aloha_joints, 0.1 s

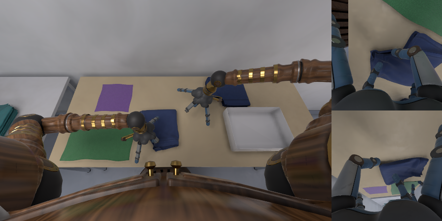R joints 56 88 -125 118 81 -45 -66, 523 -188 932, -2 32 -95, -60 75 27, 57, tips 0 -38 179, 146 0 157, 0 38 179, -146 0 157. L joints 58 58 -129 135 41 -85 -25, 336 98 883, -1 -8 -100, 42 91 -8, 44, tips 0 32 179, 146 0 158, 0 -32 179, -146 0 157. Torso joints 479. Base. Camera 101 -3 1704, 47 -1 -88, -3 -100 0
[1.007, 1.018, -2.259, 2.362, 0.724, -1.483, -0.442, 0.23, 0.000, 0.032, 0.179, 0.146, 0.000, 0.158, 0.000, -0.032, 0.179, -0.146, 0.000, 0.157, 0.974, 1.531, -2.179, 2.060, 1.410, -0.782, -1.151, 0.29, 0.000, -0.038, 0.179, 0.146, 0.000, 0.157, 0.000, 0.038, 0.179, -0.146, 0.000, 0.157, 0.479, 0.000, 0.000, 0.000]

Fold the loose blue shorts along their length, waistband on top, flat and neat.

[1.101, 1.059, -2.243, 2.353, 0.781, -1.383, -0.498, 0.23, 0.000, 0.031, 0.179, 0.146, 0.000, 0.158, 0.000, -0.032, 0.179, -0.146, 0.000, 0.158, 0.987, 1.499, -2.176, 2.055, 1.398, -0.758, -1.078, 0.29, 0.000, -0.038, 0.179, 0.146, 0.000, 0.157, 0.000, 0.037, 0.179, -0.146, 0.000, 0.157, 0.479, 0.000, 0.000, 0.000]
